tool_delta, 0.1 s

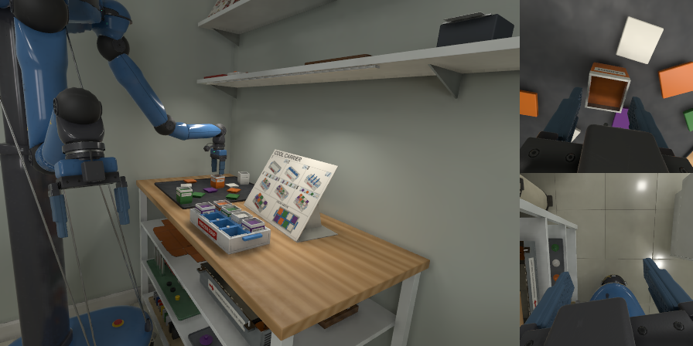R -296 226 516, 22 95 -22, -71 0 -70, 94. L -213 335 1581, 0 100 0, 66 0 -75, 63. Base. Camera 1232, 1 20 98, 100 -6 0

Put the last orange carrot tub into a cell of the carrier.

L500500511500500500511 B500500500
